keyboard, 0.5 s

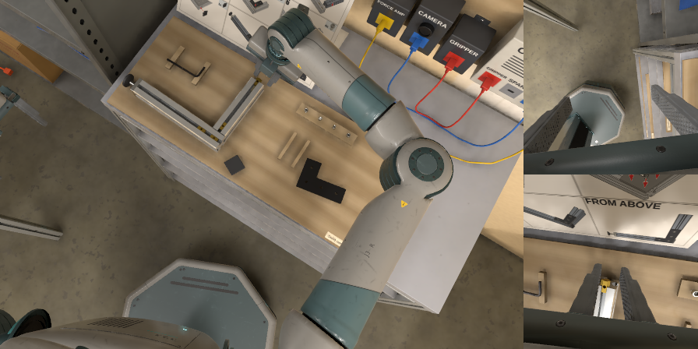R 20 969 487, -17 97 15, 80 23 -56, 30. L -479 827 257, 0 100 0, 56 0 83, 128. Base. Camera 1867, 1 97 24, 100 -1 0

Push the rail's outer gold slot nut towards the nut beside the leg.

R> d10 f3 s7 i8 j12 L> d1
